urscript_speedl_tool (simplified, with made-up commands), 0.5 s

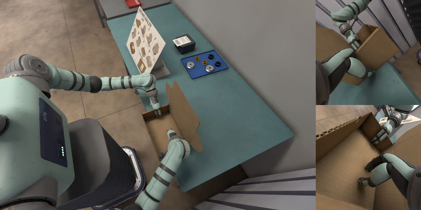R 51 794 243, 8 100 2, -18 0 98, 29, tips 15 17 104, 17 57 105, 4 60 106. L -29 790 397, 9 98 -18, -42 20 89, 5, tips 13 -31 103, 17 -48 104, 4 -50 104. Base. Camera 1589, -2 87 50, 100 3 0

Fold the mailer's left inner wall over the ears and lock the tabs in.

right: speedl(in_tool([-0.098, 0.015, 0.009, 0.00, -0.01, 0.08]), a=5)
right: rq_move(166)
right: set_thumb([0.000, 0.000, 0.000])
right: set_index([0.000, -0.002, 0.001])
right: set_middle([0.000, 0.000, 0.000])
left: speedl(in_tool([-0.112, -0.007, 0.002, -0.01, 0.01, 0.07]), a=5)
left: rq_move(255)
left: set_thumb([0.000, 0.000, 0.000])
left: set_index([0.000, 0.000, 0.000])
left: set_middle([0.000, 0.000, 0.000])
set_base([0.000, 0.000, 0.000])
